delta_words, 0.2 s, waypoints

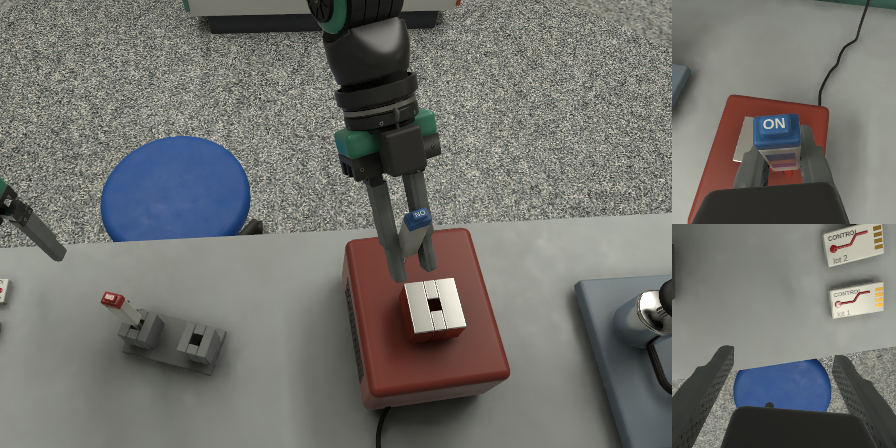R -358 579 272, 0 100 0, -98 0 18, 80. L 90 452 199, 26 72 -64, -92 0 -38, 20. Camera 681, 3 88 47, 100 -4 0

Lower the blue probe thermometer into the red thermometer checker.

R right 0 L right 11 near 7 tipaway 0 close 20
